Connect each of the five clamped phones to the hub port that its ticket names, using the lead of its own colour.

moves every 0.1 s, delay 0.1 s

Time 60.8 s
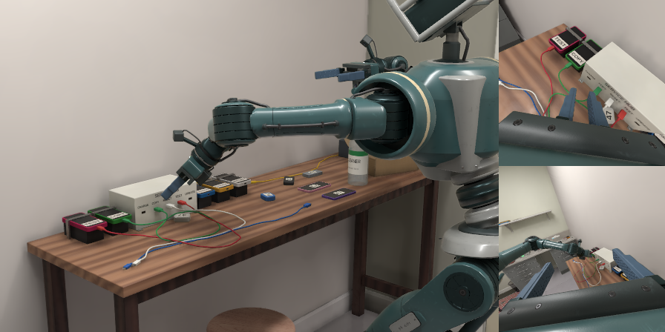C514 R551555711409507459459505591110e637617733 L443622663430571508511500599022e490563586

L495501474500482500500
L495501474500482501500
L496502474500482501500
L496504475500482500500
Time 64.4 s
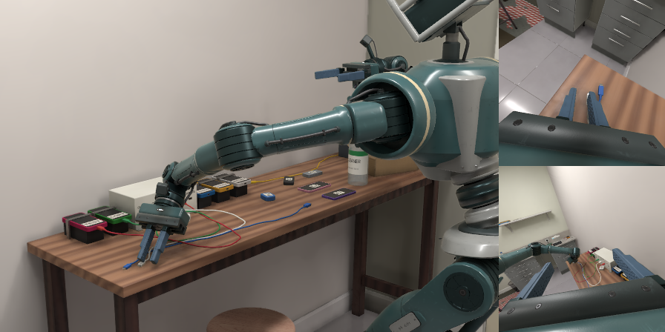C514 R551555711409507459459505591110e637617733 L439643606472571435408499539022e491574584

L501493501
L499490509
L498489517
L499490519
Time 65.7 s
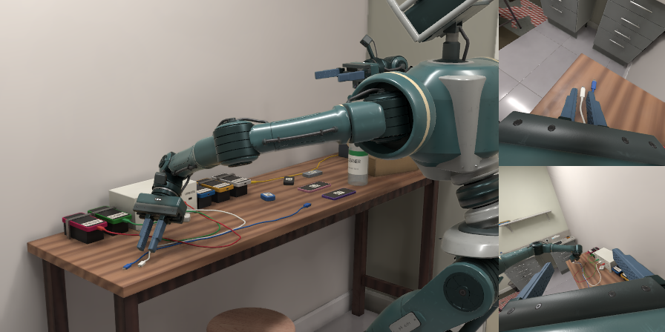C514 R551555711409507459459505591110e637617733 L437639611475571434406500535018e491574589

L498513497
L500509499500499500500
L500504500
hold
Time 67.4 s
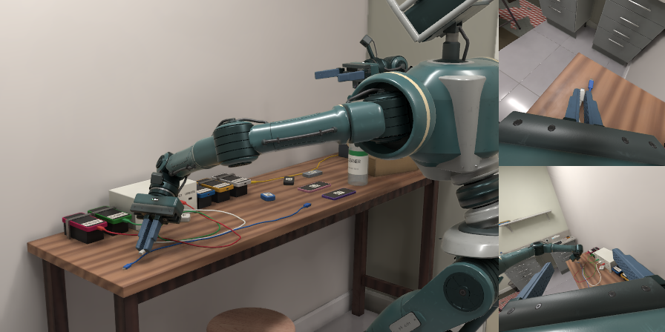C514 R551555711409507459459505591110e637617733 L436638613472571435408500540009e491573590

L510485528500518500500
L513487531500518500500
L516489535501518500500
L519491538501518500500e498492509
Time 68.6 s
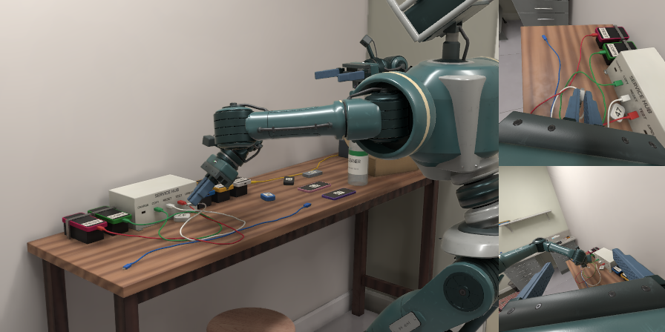C514 R551555711409507459459505591110e637617733 L462626662433571476466500594009e490568604

L527501545500516500500
L527502545500516500500
L527503545501516500500
L528503545501517500500
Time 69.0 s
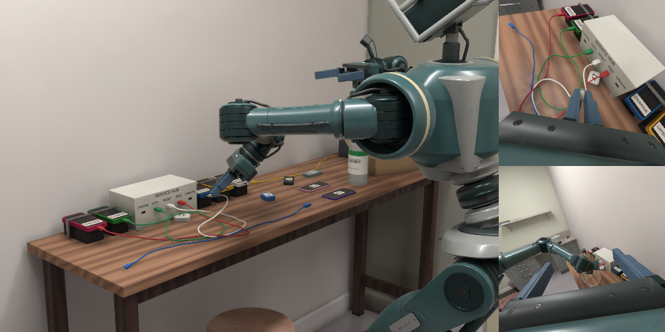C514 R551555711409507459459505591110e637617733 L474627682430571493490501600009e493568617

L527504545500517500500
L526505544500517499500
L525505543501517499500e511500524
L524505542501518500500
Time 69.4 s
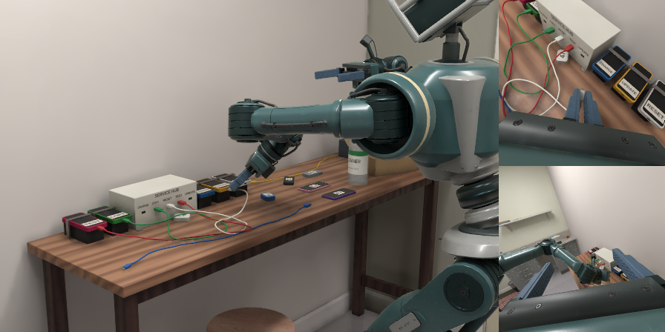C514 R551555711409507459459505591110e637617733 L486628702430571511516501599009e497570629

L522506541501519500500
L519507537500518500500
L516507534500518500500
L513507531501518499500
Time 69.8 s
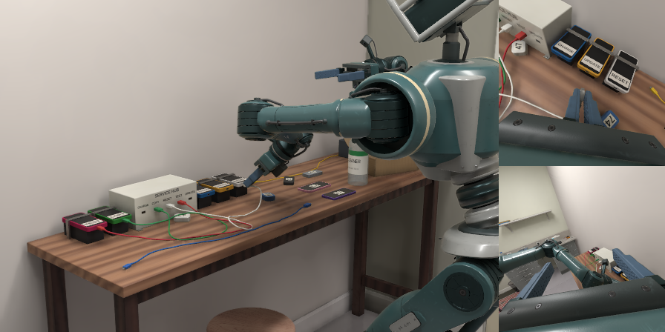C514 R551555711409507459459505591110e637617733 L496631720436571530542500591009e502571638

L507506526501517499500
L502505520500515500500
L499505514500511500500
L497504509501507500500
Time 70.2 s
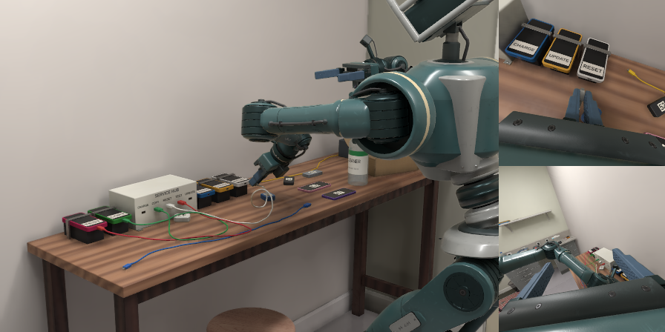C514 R551555711409507459459505591110e637617733 L500634732446571545564500577009e504572640

L497502504
L498501501500501500500
L500500500
hold
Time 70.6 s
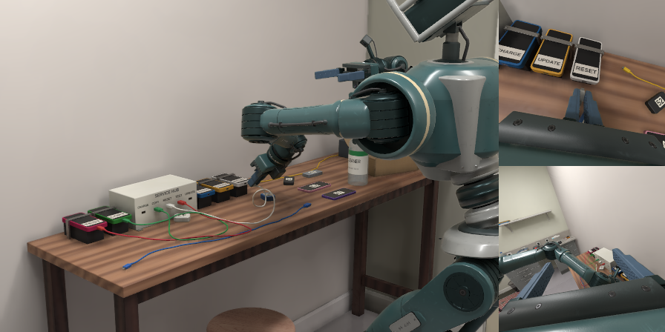C514 R551555711409507459459505591110e637617733 L499635735449571549569500572009e504573640

hold
hold
L497501503500499500500
L495502505
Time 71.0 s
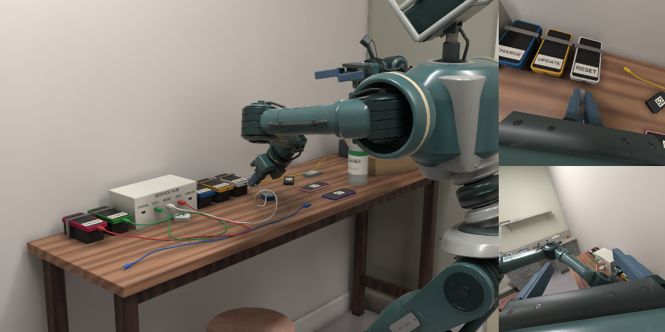C514 R551555711409507459459505591110e637617733 L499635735449571549569500572009e504573640

L495502506
L495500505
L496500504
L495500504501500501500
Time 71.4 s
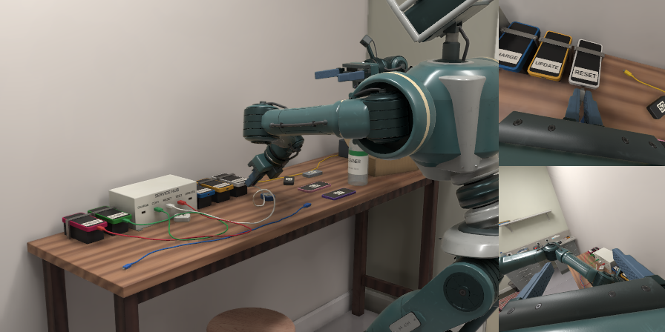C514 R551555711409507459459505591110e637617733 L497635737448571548568500573009e505574642

L493500504e501498502
L491500505501500501500e502498504
L489499506502499502500
L488499507
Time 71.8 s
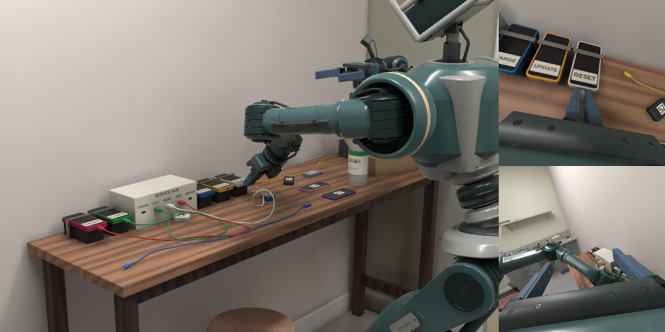C514 R551555711409507459459504591110e637617733 L496635738449571549569500573009e506573642

L487498507502500503500
L485498508503500503500
L484498508
hold
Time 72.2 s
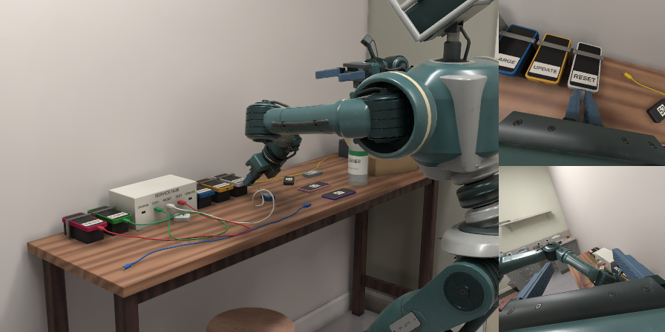C514 R552555710409507459459504591110e638617733 L495635738449571549569500573009e506573643

L484498508503499504500
hold
L485498507503499504517
L492499504502500502500
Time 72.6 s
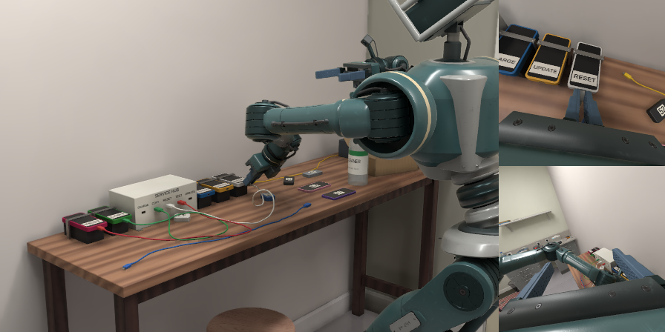C514 R552555711409507459459504591110e637617733 L495635738449571549569500573009e506573643

L498499500500500500500
L508502496
hold
L501498499
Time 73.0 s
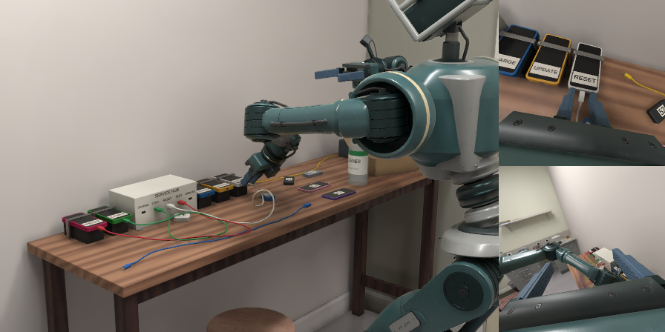C514 R551555711409507459459505591110e637617733 L495635738449571548569500573026e506573642

L502496499
L503491498
L504487496500501500500
L505486496500507499500
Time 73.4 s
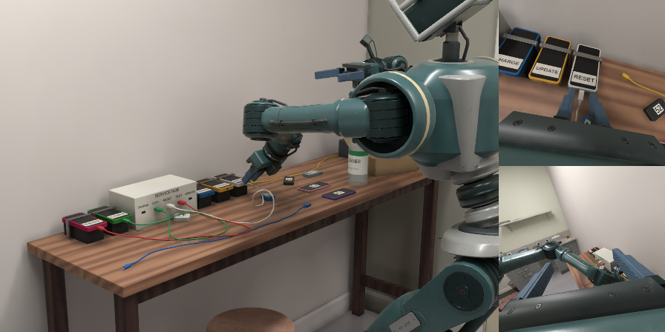C514 R551555711409507459459505591110e637617733 L496632737449571549569500573026e505572642

L506487496500514499500
L506488495500517500500
L507490494500518500500e488488481
L508491494500519500500e489487481
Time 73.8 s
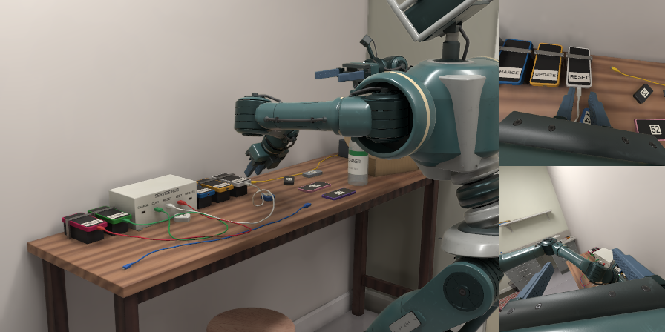C514 R551555711409507459459505591110e637617733 L499626735460571558582500557026e500568635

L509492493500519500500
L510493491500518500500
L511494490500518499500
L512496489500519499500
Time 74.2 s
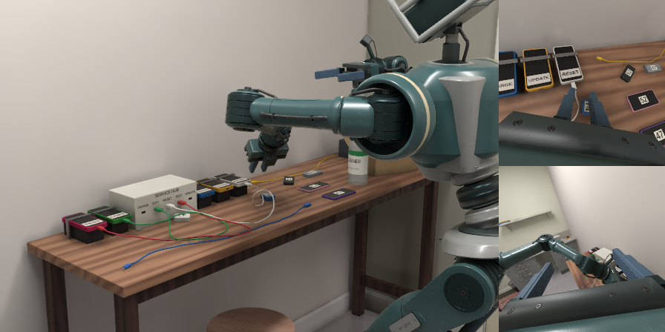C514 R551555711409507459459505591110e637617734 L503623731478571567595500531026e496563627

L513497488500519500500
L515499487500519500500e496487486
L517501486500519499500
L519503484500518499500
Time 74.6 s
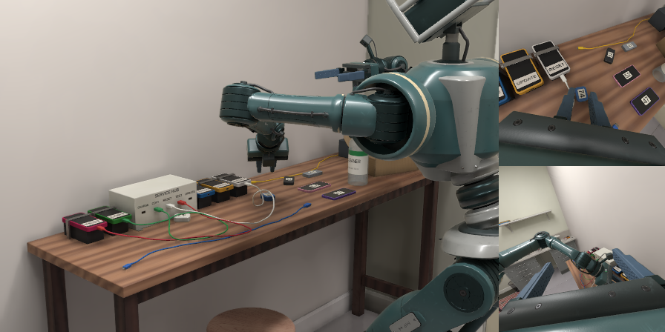C514 R551555711409507459459505591110e637617734 L509622726498571571600500502026e493559619

L520505482500519500500
L523507481500519500500
L524509480500519500500
L526513479500519500500
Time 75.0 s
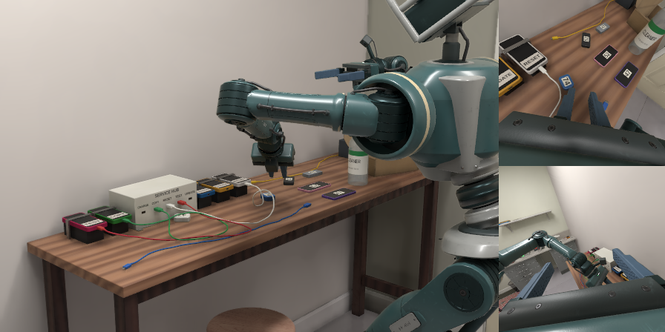C514 R551555711409507459459505591110e637617733 L519624718518571568597500475026e492557614

L528516480501519500500
L526520484501517500500
L523521489500515500500
L516519495500512500500
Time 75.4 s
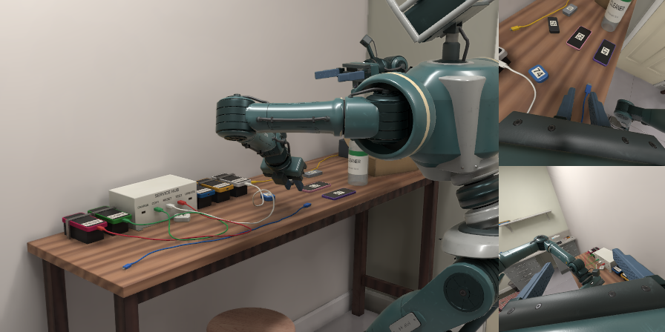C514 R551555711409507459459505591110e637617733 L530632710535571561587500450026e491564610

L509515499500508500500
L504509501500504500500
hold
hold
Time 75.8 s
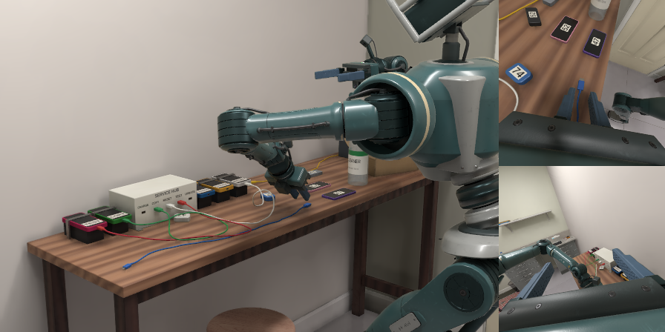C514 R551555711409507459459505591110e637617733 L534638709542571557581500441026e491572611

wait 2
L505503509
L510507517500499500500
L511513516500498500500e505501520
L507516511e505503516
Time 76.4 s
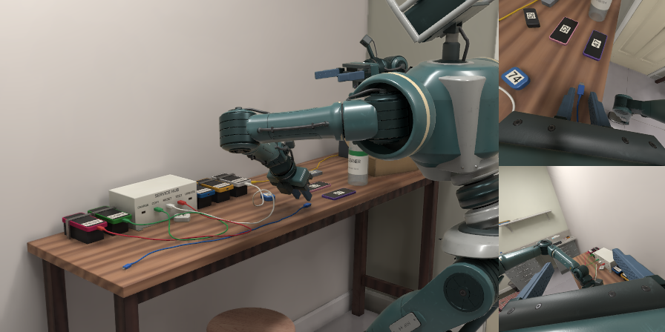C514 R551555711409507459459505591110e637617733 L536639713541571557581500442026e493572615

L503513505e504506510
L501509501
L500505500
hold
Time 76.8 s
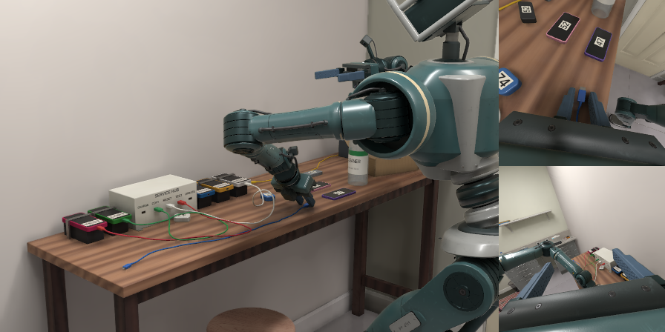C514 R551555711409507459459505591110e637617733 L538645716541571558582500443026e494574620

hold
L500501500500499500474
hold
hold
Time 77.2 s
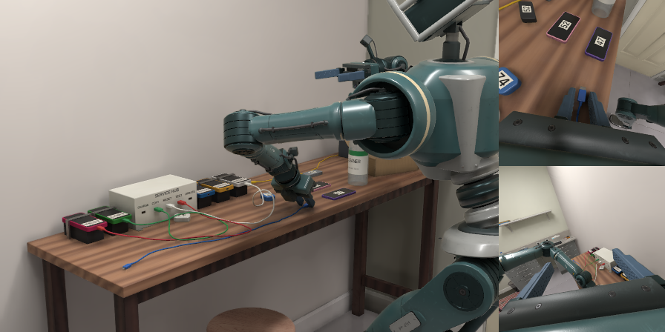C514 R551555711409507459459505591110e637617733 L537645716540570559582501443021e494574620

hold
hold
hold
L499492500
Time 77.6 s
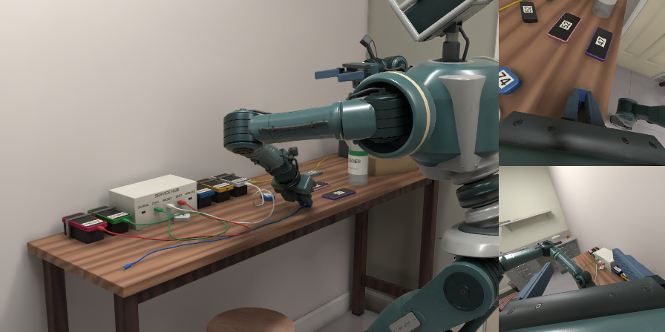C514 R551555711409507459459505591110e637617733 L537645716540570559583501444013e494574620

L496483501
L490473501500495500500
L485467498500490500500
L478467494499486500500
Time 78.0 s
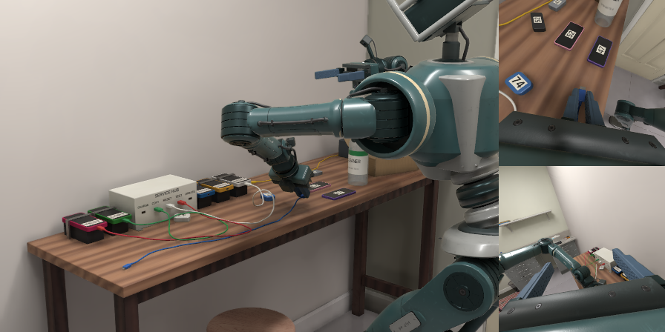C514 R551555711409507459459505591110e637617733 L535636716537571561585500448013e493569618

L472470491499484500500
L466474487500483500500
L462478483500483500500
L459483480500484500500e498487469
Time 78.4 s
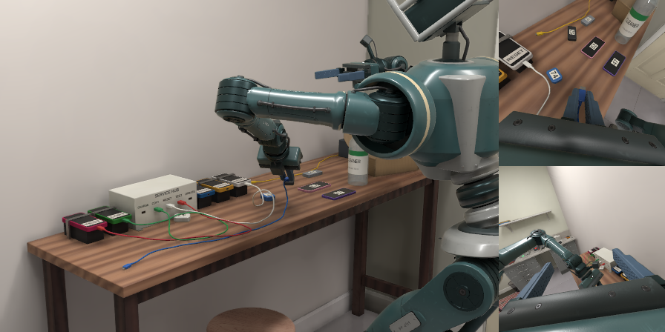C514 R551555711409507459459505591110e637617733 L521623711521570568595500470013e491555610

L458488478500485500500e499491468
L457491476499485500500
L456494474499485500500
L455498473500485500500
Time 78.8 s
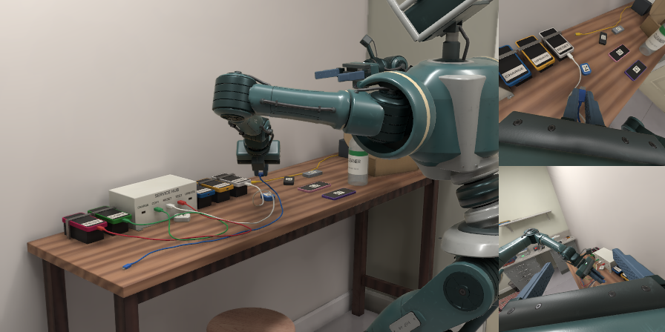C514 R551555711409507459459505591110e637617733 L502618701505571571600500494013e490551596

L456500474500486501500e503503472
L456502473500486501500e504502476
L456503472500486500500e505502475
L456506472499487500500
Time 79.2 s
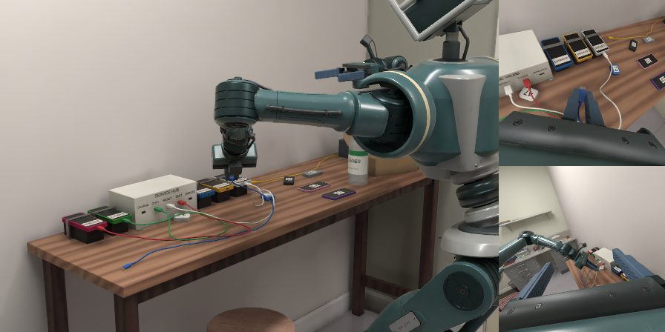C514 R551555711409507459459505591110e638617733 L482618689489570570599500516013e491552582

L456507473499487500500
L456509472500486500500e504514483
L456511472500485500500
L456513474500484501500
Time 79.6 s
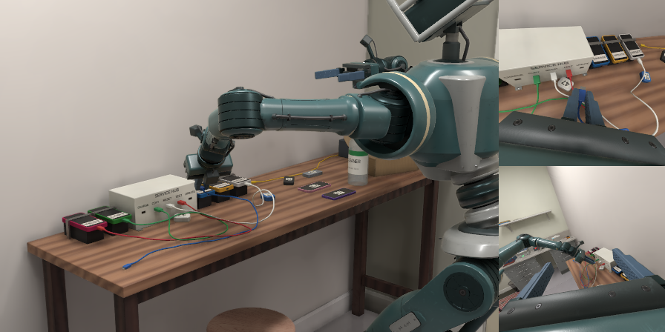C514 R551555711409507459459505591110e637617733 L462622677475571566593499536013e493556573

L459513477500484501500
L460515479500484500500
L461516482500483500500
L468515490499484501500e496504512
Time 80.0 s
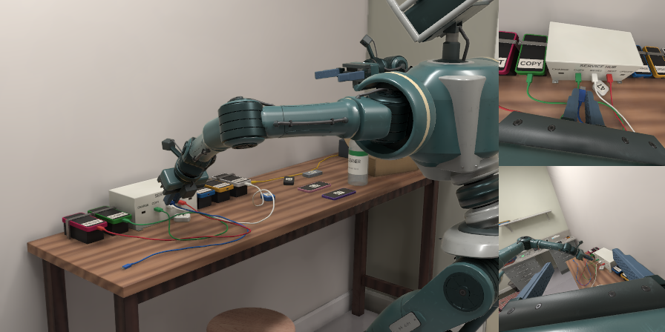C514 R551555711409507459459505591110e637617733 L444628667460571558582499558013e494560571

L475514495499486501500
L483511501500490500500
L489510503500494500500
hold
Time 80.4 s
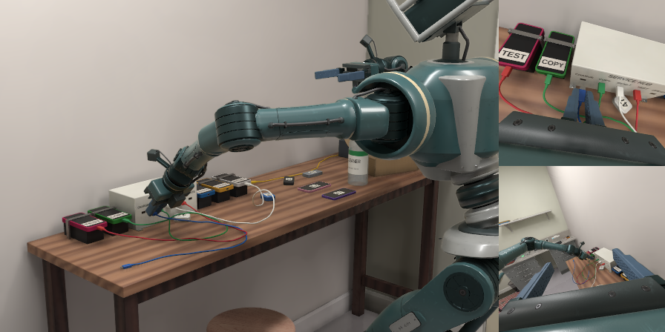C514 R551555711409507459459505591110e637617733 L434634665449571549570500572013e492563577

L499501501
L500500500500500500500
L500500500
hold
L498500502500499500500
L496500504
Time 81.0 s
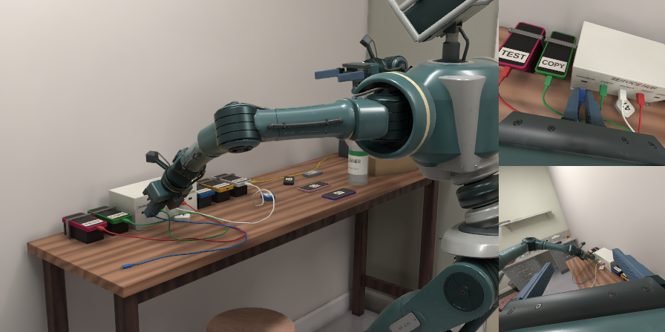C514 R551555711409507459459505591110e637617733 L433634666449571549569500573013e492563578

L496500504
L497500504501500501500
L496500504
L495499505
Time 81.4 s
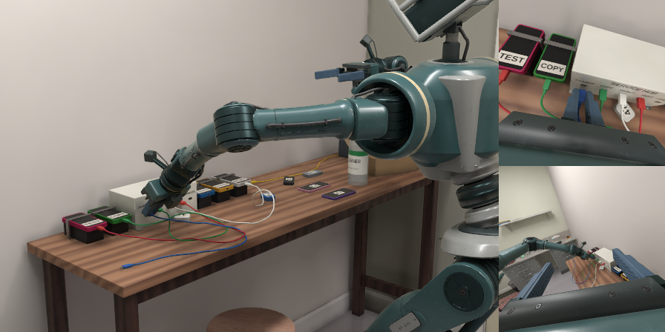C514 R551555711409507459459505591110e637617733 L431634667448570548568500573013e491564580

L494499506500500501500
L493498507501500501500
L491498509502500502500
L490497510
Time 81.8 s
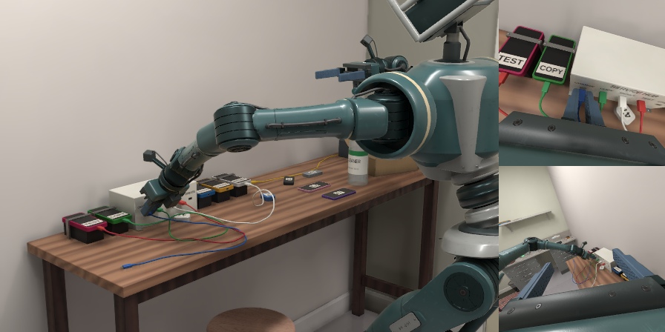C514 R552555711409507459459504591110e637617733 L431634668448570548568500574013e491564582

L489496512503500503500
L489495512
L489495512504500503500
hold
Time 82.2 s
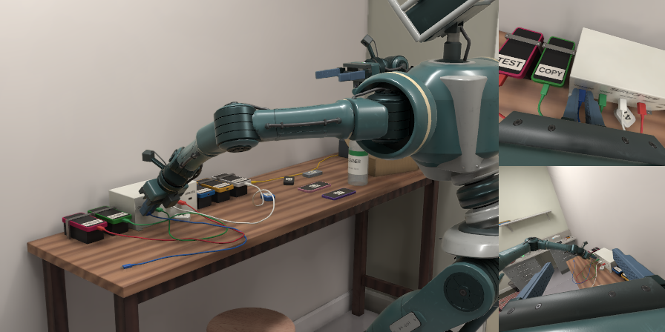C514 R552555710409507459459504591110e637617733 L430634669447570548568500574013e491564583

hold
L494497506502500502510
L498499501500500500509
L500501499
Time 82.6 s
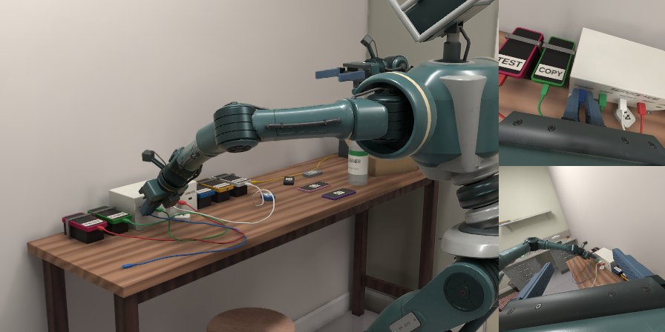C514 R551555711409507459459504591110e637617733 L430634669447570549568500573016e491564583

L501502499
L501498498
L501496498
L502491496
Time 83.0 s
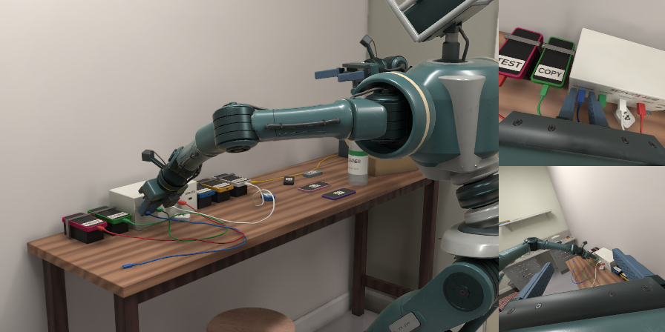C514 R551555711409507459459505591110e637617733 L430634669448570548568500573022e491564582

L504487494500498500500
L505484489500493500500e502492488
L506483484500487500500
L506484479500483500500
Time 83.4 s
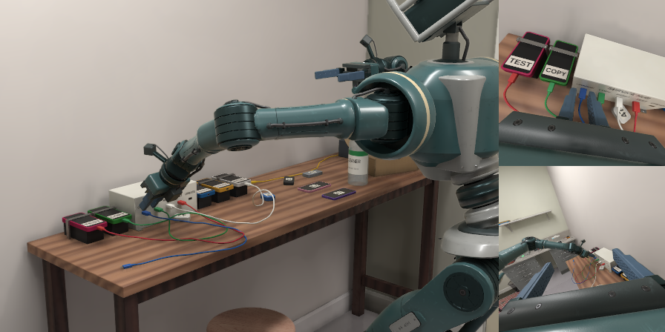C514 R551555711409507459459505591110e637617733 L431629666445570546564500577022e492562578

L505486474500481500500
L505490470500481500500
L505494468499482500500
L505497466499482500500
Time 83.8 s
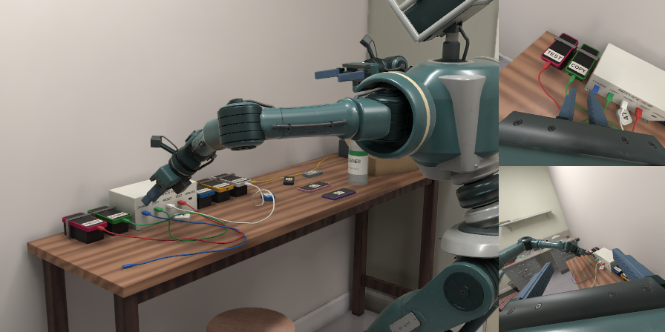C514 R551555711409507459459505591110e637617733 L434623654435570530541499591022e494561571

L504500464500481500500
L504503463500481500500
L504505463499481500500
L503507464499481500500e502500493
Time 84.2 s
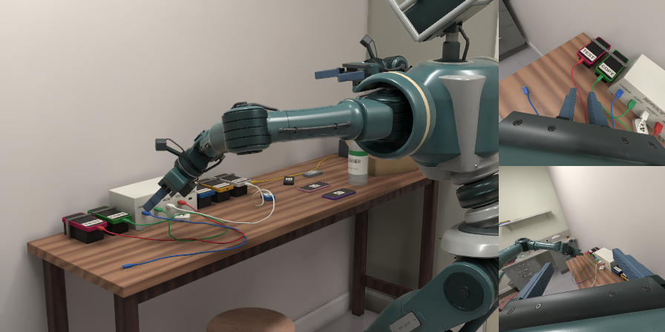C514 R551555711409507459459505591110e637617733 L436623639429570510514499599022e496562565

L502510466500482500500e502499495
L501511468500482500500
L500513469499481499500
L499516472499481499500
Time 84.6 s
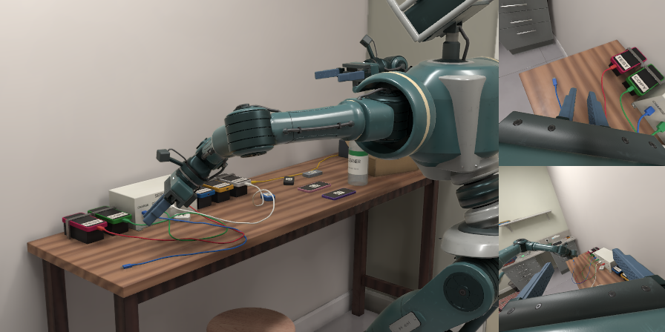C514 R551555711409507459459505591110e637617733 L437627623430570490485499599022e497562562

L499517477500482500500
L498517482500483500500
L497516487500485500500
L497513492500489500500
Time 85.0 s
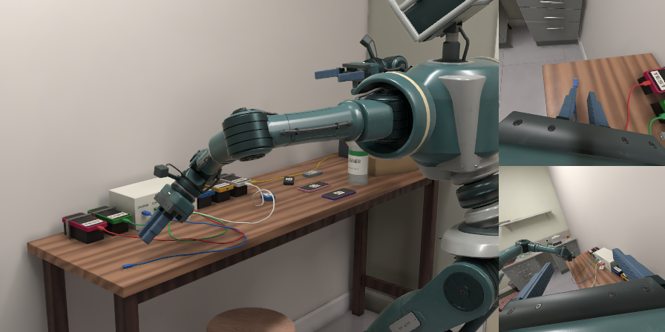C514 R551555711409507459459505591110e637617733 L436634613436571471458500591022e496564565

L498509496500493500500
L499505499500496500500
hold
hold
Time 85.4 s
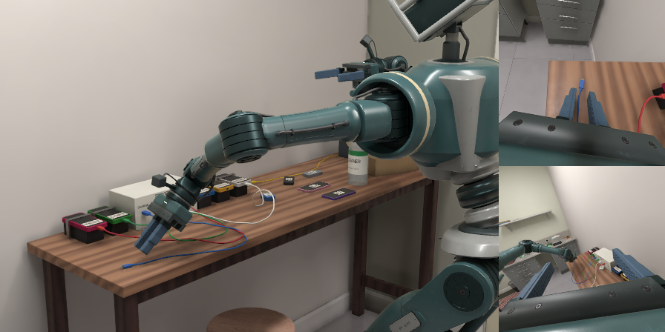C514 R551555711409507459459505591110e637617733 L435638610440571463447500585022e495566569

hold
L491502494
L482506489
L483512489
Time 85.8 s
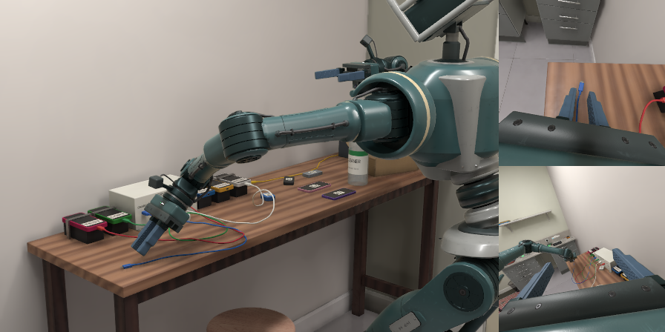C514 R551555711409507459459505591110e637617733 L432639609440571463447500585022e495566569

L489516493499500500500
L494513496
L498509499500500500500
hold
